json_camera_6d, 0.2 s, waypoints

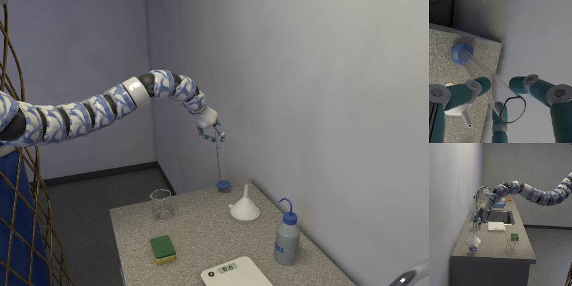R 15 -25 1318, 43 63 64, 88 -46 -14, 27, tips 0 -21 146, 18 9 146, -21 11 146. Camera 758, 1 -92 -40
{"arm": {"position": [0.015, -0.025, 1.318], "rotation": [-0.203, -0.624, 0.754, 0.879, -0.456, -0.141], "gripper": 0.027, "thumb": [0.000, -0.021, 0.146], "index": [0.018, 0.009, 0.146], "middle": [-0.021, 0.011, 0.146]}}

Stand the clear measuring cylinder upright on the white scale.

{"arm": {"position": [0.016, -0.031, 1.316], "rotation": [-0.200, -0.621, 0.758, 0.886, -0.445, -0.132], "gripper": 0.013, "thumb": [0.000, -0.015, 0.143], "index": [0.009, 0.007, 0.142], "middle": [-0.010, 0.006, 0.141]}}
